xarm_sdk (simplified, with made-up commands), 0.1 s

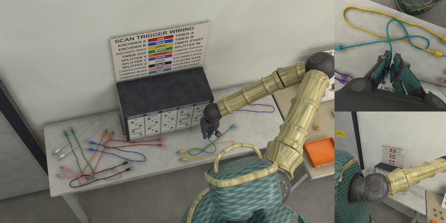R 473 -385 63, 5 -3 -100, 44 90 -1, 11. Base. Camera 11 339 1729, 36 -34 -87, -65 -76 3
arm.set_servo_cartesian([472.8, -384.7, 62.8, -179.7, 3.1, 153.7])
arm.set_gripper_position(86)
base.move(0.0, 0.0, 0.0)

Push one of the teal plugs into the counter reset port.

arm.set_servo_cartesian([473.5, -385.3, 63.1, -179.6, 2.9, 154.0])
arm.set_gripper_position(0)
base.move(0.1, 0.0, 0.0)
